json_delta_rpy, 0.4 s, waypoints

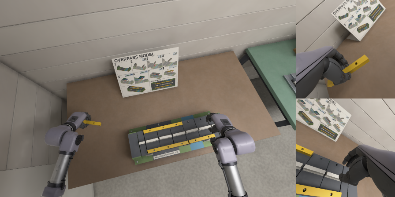R 348 -330 208, 1 0 -100, 100 0 1, 30, tips 15 24 124, 22 69 125, 5 70 125, -11 40 66, -27 38 59. L 377 356 140, 1 0 -100, -99 16 -1, 13, tips 15 -32 124, 22 -60 125, 5 -60 125, -12 -42 56, -28 -40 51. Base. Head 0 69. Camera 216 0 935, 36 0 -93, 0 -100 0

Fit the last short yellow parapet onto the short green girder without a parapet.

{"right": {"position": {"x": 0.2, "y": -0.3, "z": 0.2}, "thumb": {"thumb_x": 0.1, "thumb_y": 0.1, "thumb_z": 0.0}, "index": {"index_x": 0.2, "index_y": 0.0, "index_z": 0.0}, "middle": {"middle_x": 0.0, "middle_y": 0.7, "middle_z": 0.0}, "ring": {"ring_x": -0.2, "ring_y": 0.2, "ring_z": -0.4}, "little": {"little_x": 0.0, "little_y": 0.0, "little_z": 0.1}}, "left": {"position": {"x": -8.7, "y": -31.2, "z": 30.5}, "rotation": {"roll": -0.2, "pitch": -0.1, "yaw": 16.9}, "grip": 0.00, "thumb": {"thumb_x": 2.0, "thumb_y": -18.1, "thumb_z": -6.5}, "index": {"index_x": -0.9, "index_y": 10.6, "index_z": -4.3}, "middle": {"middle_x": 0.0, "middle_y": 8.3, "middle_z": -3.8}, "ring": {"ring_x": 0.1, "ring_y": -0.5, "ring_z": -0.5}, "little": {"little_x": 0.1, "little_y": -0.5, "little_z": 0.1}}, "base": {"forward": -0.1, "left": 0.0, "turn_left": 0.0}, "head": {"pan": -0.1, "tilt": 0.0}}
